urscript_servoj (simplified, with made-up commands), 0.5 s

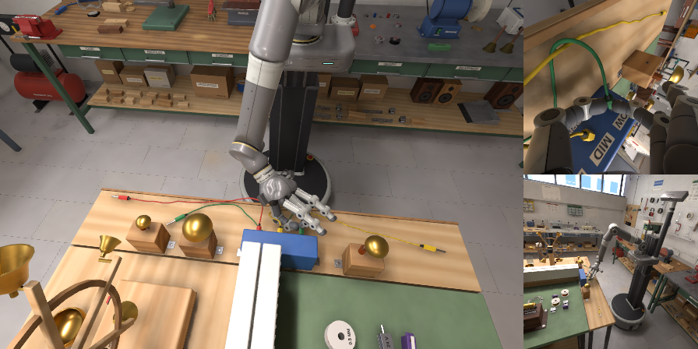R joints 8 60 -12 109 92 71 161, 662 19 65, 57 60 -56, 17 58 80, 6, tips 0 -18 159, 30 95 176, 0 12 160, -30 95 176. Torso joints 909. Base. Camera 999 -61 760, -60 -6 -80, -8 100 -1
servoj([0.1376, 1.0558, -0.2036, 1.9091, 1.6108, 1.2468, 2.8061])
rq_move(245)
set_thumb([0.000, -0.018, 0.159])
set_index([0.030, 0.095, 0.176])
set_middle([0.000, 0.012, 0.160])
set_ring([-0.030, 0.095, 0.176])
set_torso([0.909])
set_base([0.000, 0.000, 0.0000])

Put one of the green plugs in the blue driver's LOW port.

servoj([0.1301, 1.0645, -0.2002, 1.8963, 1.6204, 1.2392, 2.8115])
rq_move(255)
set_thumb([0.000, -0.005, 0.151])
set_middle([0.000, -0.007, 0.149])
set_base([0.000, 0.000, 0.0001])
